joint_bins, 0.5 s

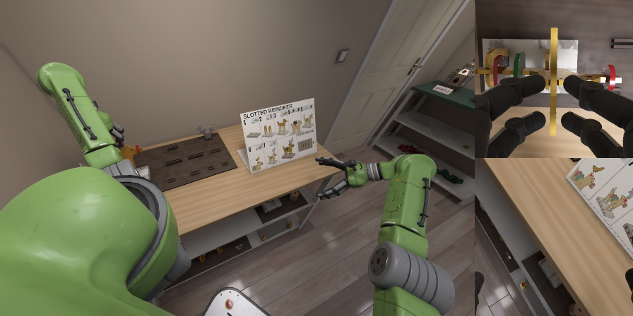R joints 1 31 47 25 102 -132 33, 624 -12 141, -9 78 -62, 89 34 29, 126, tips 18 -74 147, 18 74 147, -18 74 147, -18 -74 147. L joints 72 24 89 13 66 -152 138, 255 699 253, 11 19 -98, 82 -57 -2, 14, tips 19 15 146, 18 -15 146, -18 -15 146, -18 15 146. Torso joints 664. Base. Head 33 45. Camera 102 46 664, 59 38 -71, 54 -84 0

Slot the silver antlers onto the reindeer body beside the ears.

128 128 127 129 127 129 127 255 128 128 128 128 128 128 128 128 128 128 128 128 136 147 113 135 162 120 106 36 128 128 128 128 128 128 128 128 128 128 128 128 130 128 128 128 128 128
